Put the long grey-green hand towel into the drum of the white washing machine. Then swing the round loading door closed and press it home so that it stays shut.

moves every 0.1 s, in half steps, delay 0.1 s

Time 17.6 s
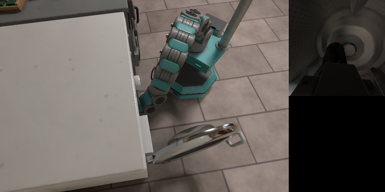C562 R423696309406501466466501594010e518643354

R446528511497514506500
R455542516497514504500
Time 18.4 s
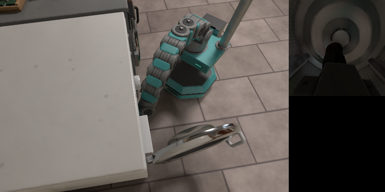C562 R408718315402496483483502598010e504670352

R496520512500504500500
R497508506
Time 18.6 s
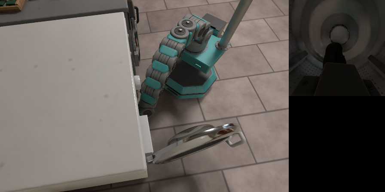C562 R407721317401496484484502599010e503673353

R500500502
hold
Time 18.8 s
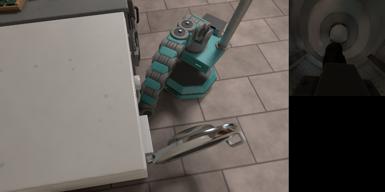C562 R407722317401496485484502599010e503675352

hold
R500498502500502502500
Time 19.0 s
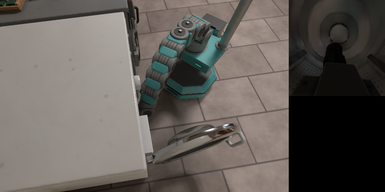C562 R407722317401497484484502599010e503675352

hold
R500498500500502500540
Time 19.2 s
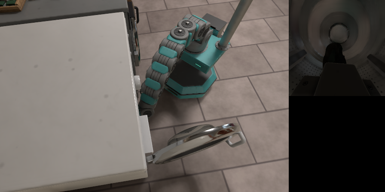C562 R407722317401496485485502599010e503675352

R500496500498500500540
R500496502498500500540
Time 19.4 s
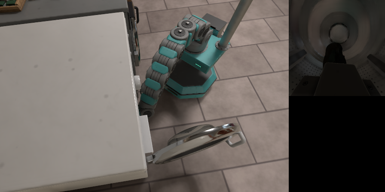C562 R407722317401496485485502599010e503675352

R500498502500502500540
R500498500500502500540
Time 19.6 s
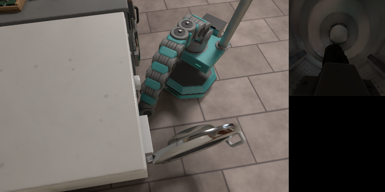C562 R407722317401496485485502599027e503675353

hold
hold
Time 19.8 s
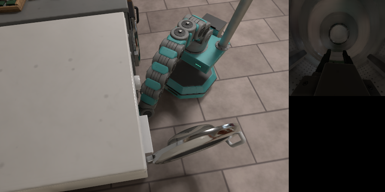C562 R407722317401496485485502599045e504675352

hold
hold
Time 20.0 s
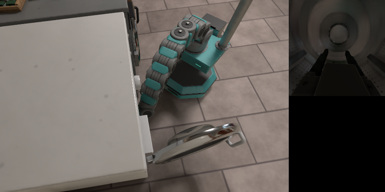C562 R407722317401496485485502599062e504675352

hold
R504496503
